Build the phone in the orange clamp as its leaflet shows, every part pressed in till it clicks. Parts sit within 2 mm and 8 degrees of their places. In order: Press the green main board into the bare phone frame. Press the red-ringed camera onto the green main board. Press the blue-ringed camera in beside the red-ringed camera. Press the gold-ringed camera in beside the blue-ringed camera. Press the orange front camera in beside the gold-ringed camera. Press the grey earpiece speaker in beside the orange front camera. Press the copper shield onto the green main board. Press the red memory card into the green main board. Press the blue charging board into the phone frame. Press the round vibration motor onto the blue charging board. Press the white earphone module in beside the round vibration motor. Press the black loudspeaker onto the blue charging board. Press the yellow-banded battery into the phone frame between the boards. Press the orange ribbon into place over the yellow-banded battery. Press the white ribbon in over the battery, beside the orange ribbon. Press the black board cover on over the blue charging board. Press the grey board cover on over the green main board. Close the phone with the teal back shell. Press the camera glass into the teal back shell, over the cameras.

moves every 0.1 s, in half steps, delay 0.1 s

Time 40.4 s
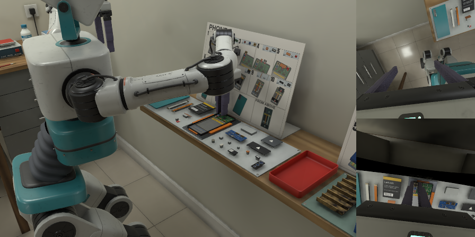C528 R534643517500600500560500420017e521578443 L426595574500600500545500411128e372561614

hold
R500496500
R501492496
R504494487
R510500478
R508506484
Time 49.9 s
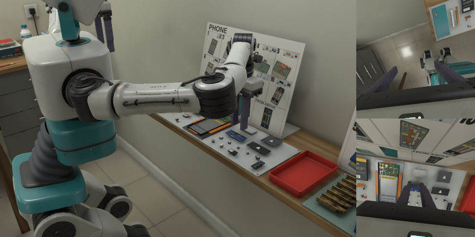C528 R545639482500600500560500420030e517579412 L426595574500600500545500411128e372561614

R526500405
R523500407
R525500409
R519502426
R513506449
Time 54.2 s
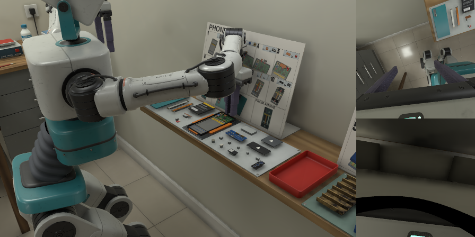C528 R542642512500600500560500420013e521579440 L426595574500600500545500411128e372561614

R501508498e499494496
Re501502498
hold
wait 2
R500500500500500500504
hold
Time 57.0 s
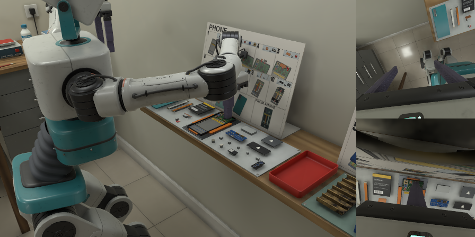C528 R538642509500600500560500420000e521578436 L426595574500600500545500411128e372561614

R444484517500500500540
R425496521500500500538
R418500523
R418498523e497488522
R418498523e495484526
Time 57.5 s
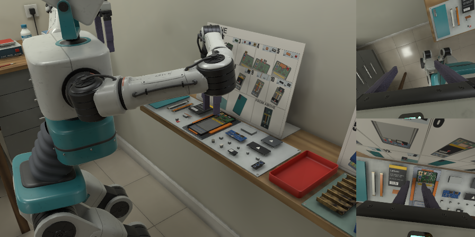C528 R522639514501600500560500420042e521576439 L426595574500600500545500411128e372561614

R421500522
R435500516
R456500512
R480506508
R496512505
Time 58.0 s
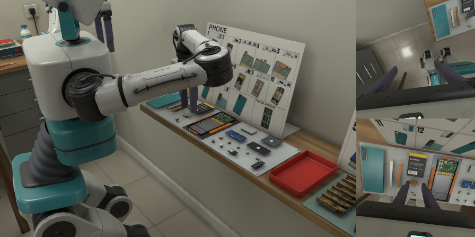C528 R504639519501600500560500420042e520573445 L426595574500600500545500411128e372561614

hold
hold
hold
R500508500
R500518500
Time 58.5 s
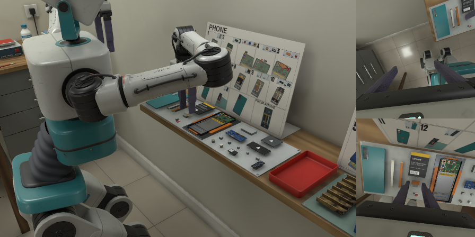C528 R503640520500600500560500420042e520574446 L426595574500600500545500411128e372561614

R500524500
R500524500
R500518500
R500510500
hold
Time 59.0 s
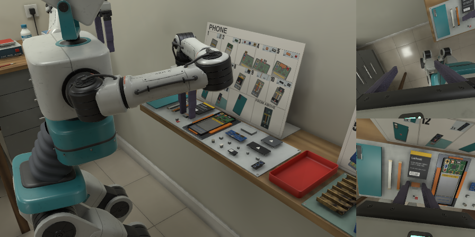C528 R503646520500600500560500420042e520577446 L426595574500600500545500411128e372561614

hold
R502500501500500500486
hold
R500500500
hold
hold
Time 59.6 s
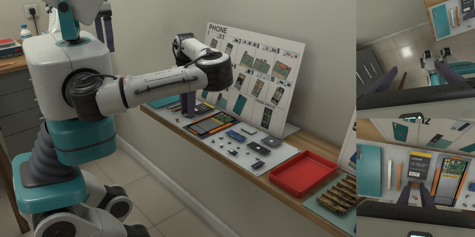C528 R504646520500600500560500420029e520577446 L426595574500600500545500411128e372561614

hold
R501500503
R505498504
R505500504
R505502504
hold
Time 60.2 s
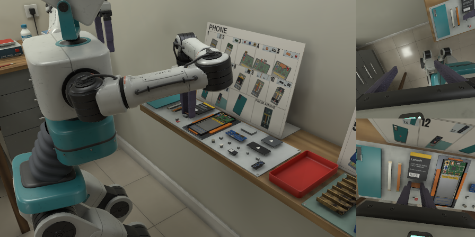C528 R504646520500600500560500420029e520577447 L426595574500600500545500411128e372561614

R502500501500500500507
hold
hold
hold
hold
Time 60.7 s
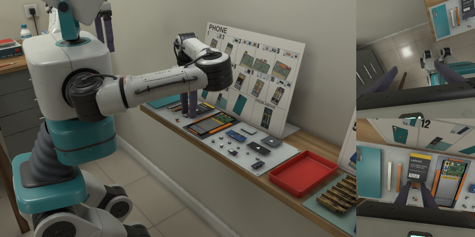C528 R505646521500600500560500420036e520577447 L426595574500600500545500411128e372561614

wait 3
R500500500500494500500
R500500500500490500500
R500502500500492500500
hold
hold
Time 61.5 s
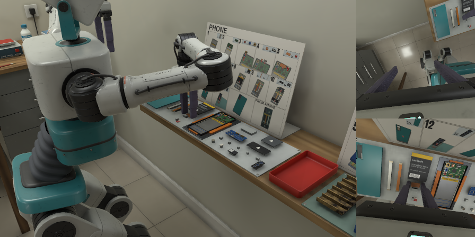C528 R505646521500600500564500423036e520577447 L426595574500600500545500411128e372561614

R500500500500500500491
hold
hold
hold
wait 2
R500482500
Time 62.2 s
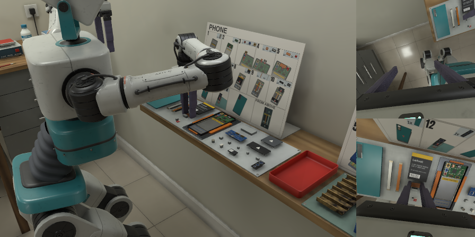C528 R505646521500600500564500423029e520578447 L426595574500600500545500411128e372561614

R503466499
R519464494500502500500
R539472486
R567484478500502500500
R588496471500504500500
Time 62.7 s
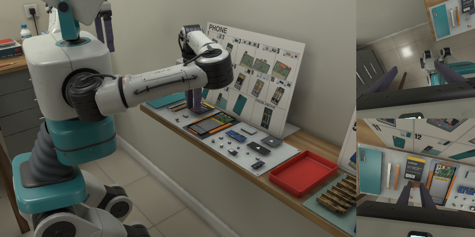C528 R511639519500600500564500423029e520575445 L426595574500600500545500411128e372561614

R596502467500506500500
R594502466500506500500
R575508473
R553514482
R526518492499502497500
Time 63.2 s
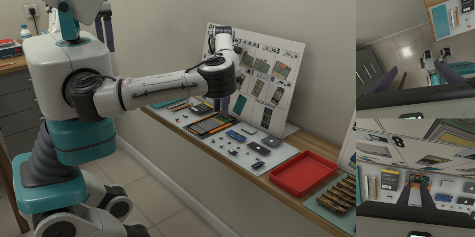C528 R532639511499600501560501420029e521577436 L426595574500600500545500411128e372561614

R507516498
R500512500
R500508500
hold
hold
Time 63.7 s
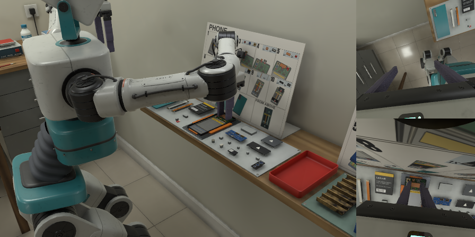C528 R536643509500600500560500420029e521579436 L426595574500600500545500411128e372561614

hold
R500500500500500500505
hold
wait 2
R498498499
R496496499
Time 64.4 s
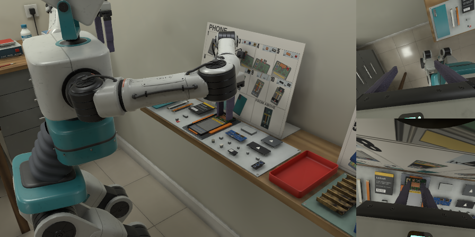C528 R536643509500600500560500420034e521579436 L426595574500600500545500411128e372561614

R497494497500500500465
hold
hold
hold
hold
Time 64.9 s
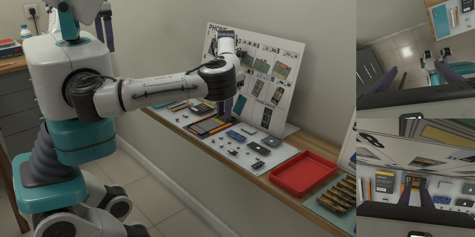C528 R535642509500600500560500420015e521579435 L426595574500600500545500411128e372561614

hold
R500504500
R498508499
R498514499
R500514500e500500500
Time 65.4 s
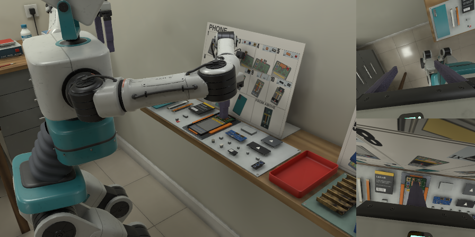C528 R535643509500600500560500420000e521579435 L426595574500600500545500411128e372561614

R500516500
R500520500
R500522500
hold
hold
R500500500
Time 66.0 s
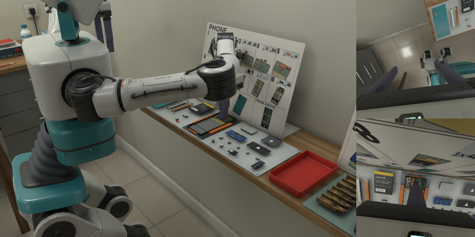C528 R535644509501600500560500420000e521579435 L425595574500600500545500411128e372561614

R497482501499498502523
R483470501
R460470499
R435484499
R415494501
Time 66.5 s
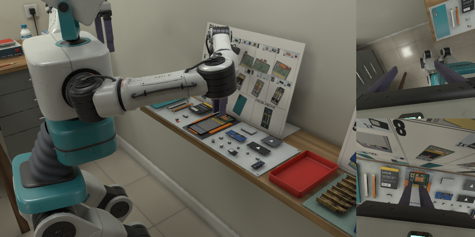C528 R529639509500600500560500420023e521577435 L426595574500600500545500411128e372561614

R407500500
R404500501e498488506
R404500501e498486512
R409500501e498488518
R428502501
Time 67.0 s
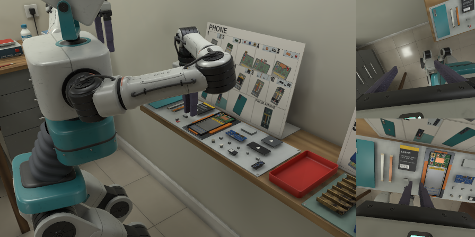C528 R504639509501600500560500420023e520574436 L426595574500600500545500411128e372561614

R449506500
R476510502
R495512503
R504510501
R502504501
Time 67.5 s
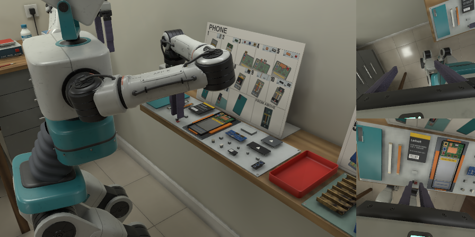C528 R495641510500600500560500420023e520573439 L426595574500600500545500411128e372561614

hold
hold
R503508497500500500484
R506514494500500500477
R504510493
hold
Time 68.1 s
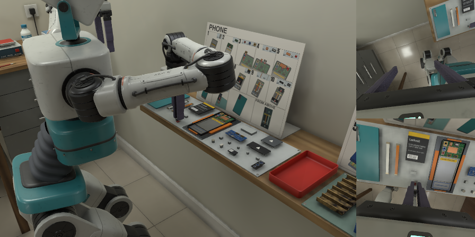C528 R496643509500600500560500420000e520575439 L426595574500600500545500411128e372561614

hold
R500502500
R500510500
R500518500
R500516500
R500508500
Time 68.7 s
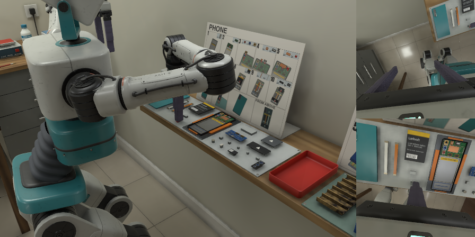C528 R496645509500600500560500420000e521576438 L426595574500600500545500411128e372561614

R500504500
hold
R499502497
R500502494
R499502489
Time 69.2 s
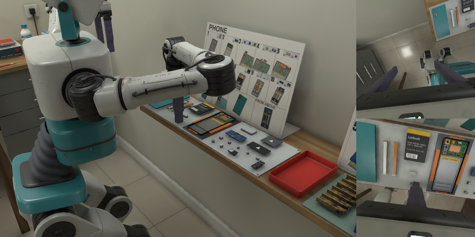C528 R496646509500600500560500420000e521577438 L426595574500600500545500411128e372561614

R499502489
hold
hold
R501498498
R502494501
R517490518
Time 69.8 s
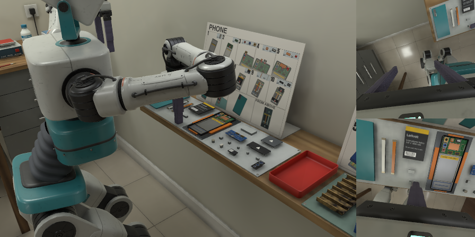C528 R495646507500600500560500420000e521577436 L426595574500600500545500411128e372561614

R528490535
R523500527
R508510509
R502510501
R500508500
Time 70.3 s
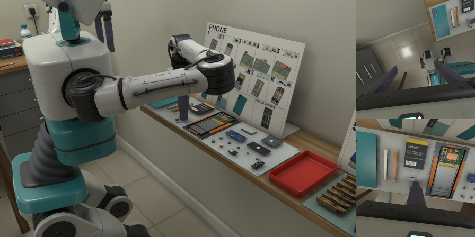C528 R500645512500600500560500420000e521577440 L426595574500600500545500411128e372561614

R498504499
R495502496
R492500493
R490500492
R490502492
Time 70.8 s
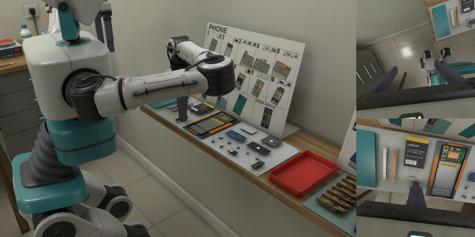C528 R499646511500600500560500420000e521577439 L426595574500600500545500411128e372561614

R490500492
R490500492
R490500492
R492500493
R495500496
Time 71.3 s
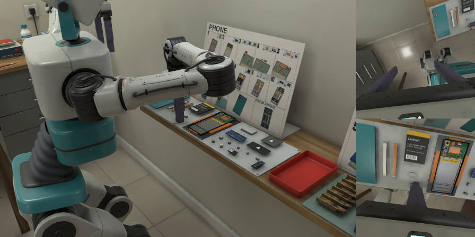C528 R496646509500600500560500420000e521577438 L426595574500600500545500411128e372561614

hold
hold
R500496500
R498492499
R486492491
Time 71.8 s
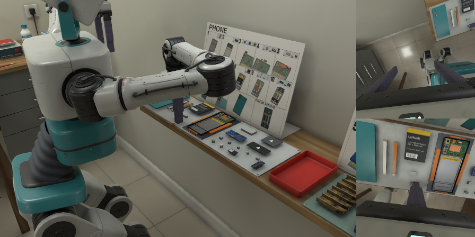C528 R495646509500600500560500420000e521577438 L426595574500600500545500411128e372561614

R473496480
R466500476e499492489
R470502477500502500523e499492489
R482502485e500496494
hold
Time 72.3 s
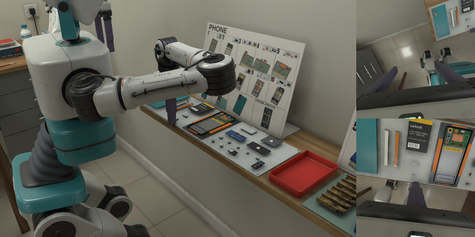C528 R489645504500600500560500420000e521575436 L426595574500600500545500411128e372561614

hold
R500500500
hold
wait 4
R499500502500500500494
R499502502
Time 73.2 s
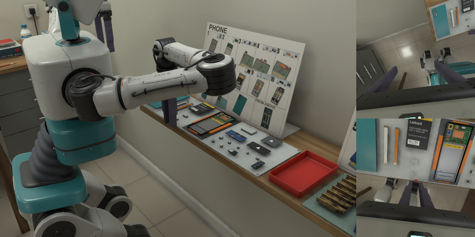C528 R488645504500600500560500420023e521575436 L426595574500600500545500411128e372561614

R500504500
R500506500
R500506500
R500508500
hold
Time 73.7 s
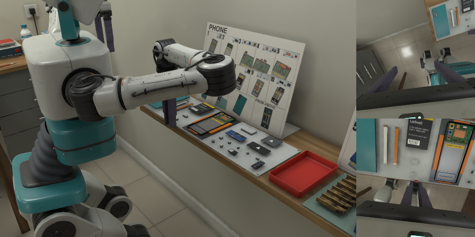C528 R488646504500600500560500420017e521576436 L426595574500600500545500411128e372561614

hold
hold
R500500500500498500493
hold
hold
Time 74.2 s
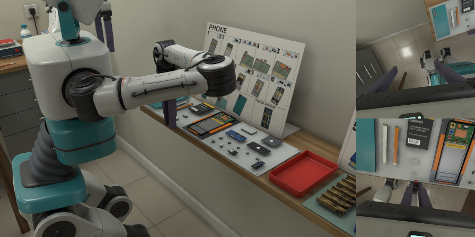C528 R488647504500600500560500420017e521576436 L426595574500600500545500411128e372561614

hold
hold
R499500502500502500497
hold
R500500500
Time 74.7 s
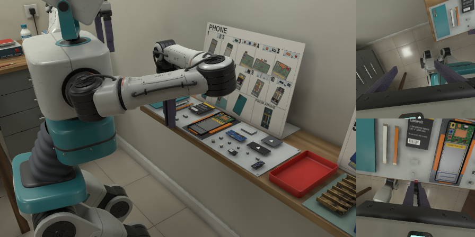C528 R488647504500600500560500420010e521576436 L426595574500600500545500411128e372561614

hold
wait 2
R500480500
R503460499
R517460499
R536472500
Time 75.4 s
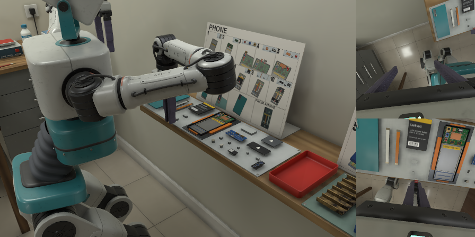C528 R489641504500600500560500420010e520574436 L426595574500600500545500411128e372561614

R562486498
R581494498
R589500499
R591500499e499502478
R591500499
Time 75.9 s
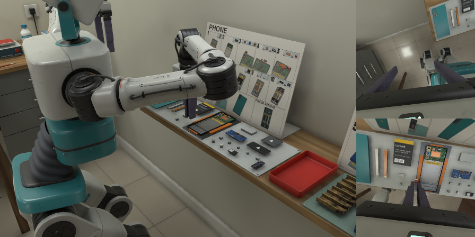C528 R508639503499600500560500420010e520575430 L426595574500600500545500411128e372561614

R589500499
R589502499
R587502498
R570508498
R547514499
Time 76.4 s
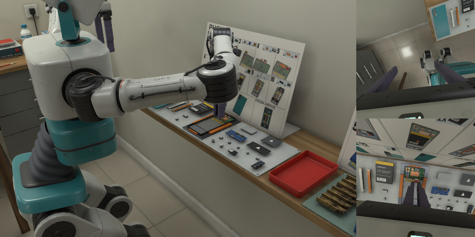C528 R532639503499600500560500420010e520577429 L426595574500600500545500411128e372561614

R523516499
R508516501
R500514500
R497508501
hold
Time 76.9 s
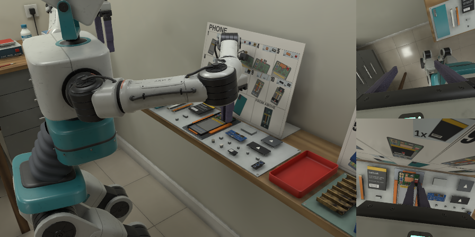C528 R536643502500600500560500420010e521579429 L426595574500600500545500411128e372561614

R500500500
hold
hold
R500500500500500500505
hold
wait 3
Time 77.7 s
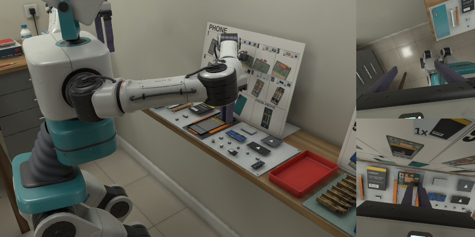C528 R536643502500600500560500420015e521579429 L426595574500600500545500411128e372561614

R499496502
R501494504
R501496517
R501502528
R501508522
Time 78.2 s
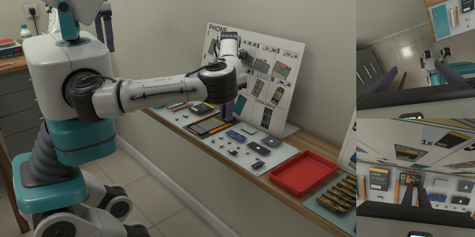C528 R537642505500600500560500420015e521579431 L426595574500600500545500411128e372561614

R501514509
R502516501
R500514500
R500514500
hold
